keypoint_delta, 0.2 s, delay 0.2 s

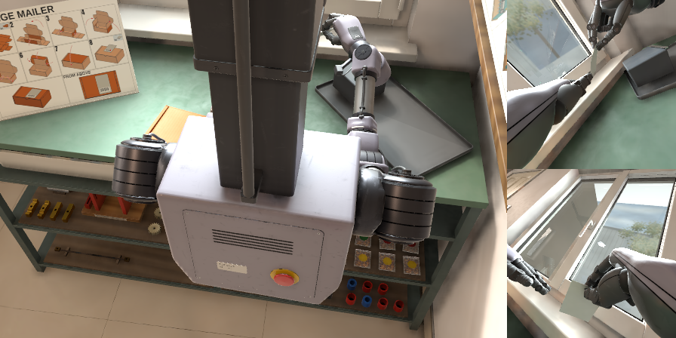R 194 870 1274, -40 52 75, -15 -85 50, 0, tips 15 42 124, 21 52 125, 5 54 124, -12 43 56, -28 40 50. L 35 974 1259, 28 93 25, -64 37 -67, 28, tips 56 -104 74, 30 -140 101, 5 -153 103, -20 -144 98, -44 -122 85. Base. Camera 1866, -1 76 65, 100 2 0

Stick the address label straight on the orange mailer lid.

R499500500499501500499501500t501509497i499493497m500497498r500499500l500500500 L499500500497501497503498503t501501500i500497496m500499499r500500500l500500501 B474544477
